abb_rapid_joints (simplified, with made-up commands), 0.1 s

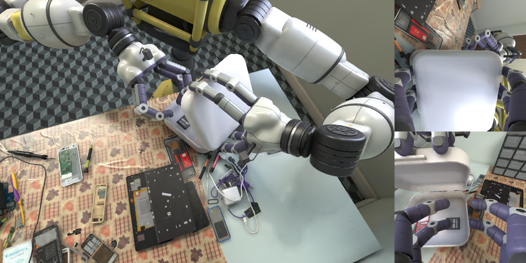R joints 90 10 -74 120 -115 57 -53, 471 302 131, 16 82 -56, 98 -19 -1, 51, tips 29 -38 215, 29 38 213, -29 38 213, -29 -37 213. L joints -1 81 26 118 -33 86 -63, 436 419 168, -9 -86 -50, -11 -49 87, 202, tips 29 122 230, 29 -129 226, -29 -129 226, -29 123 229. Torso joints 346. Camera 743 528 720, -37 -19 -91, -53 85 3
T_ROB_R: MoveAbsJ [90.2,10.4,-74.3,120.2,-115.4,56.7,-53.0], v10, fine, tool0;
T_ROB_R: g_MoveTo 50.5;
T_ROB_R: Set_thumb [29.5,-38.4,214.7];
T_ROB_R: Set_index [29.5,37.8,213.2];
T_ROB_R: Set_middle [-29.5,37.5,212.8];
T_ROB_R: Set_ring [-29.5,-37.4,212.7];
T_ROB_L: MoveAbsJ [-0.8,80.7,26.1,117.6,-33.1,86.2,-62.9], v10, fine, tool0;
T_ROB_L: g_MoveTo 201.7;
T_ROB_L: Set_thumb [29.4,121.9,229.9];
T_ROB_L: Set_index [29.5,-129.1,226.0];
T_ROB_L: Set_middle [-29.5,-129.5,225.9];
T_ROB_L: Set_ring [-29.5,123.4,228.9];
Set_torso [346.0];

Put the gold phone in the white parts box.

T_ROB_R: MoveAbsJ [90.3,13.0,-73.9,118.0,-114.2,56.8,-54.8], v400, fine, tool0;
T_ROB_R: g_MoveTo 48.1;
T_ROB_R: Set_thumb [29.5,-37.4,214.8];
T_ROB_R: Set_index [29.5,37.8,212.2];
T_ROB_R: Set_middle [-29.5,37.5,211.8];
T_ROB_R: Set_ring [-29.5,-38.4,212.7];
T_ROB_L: MoveAbsJ [-0.8,81.2,25.7,117.4,-32.7,86.2,-62.9], v20, fine, tool0;
T_ROB_L: Set_thumb [29.4,96.8,236.7];
T_ROB_L: Set_index [29.5,-96.3,237.5];
T_ROB_L: Set_middle [-29.5,-97.9,236.6];
T_ROB_L: Set_ring [-29.5,82.9,240.2];
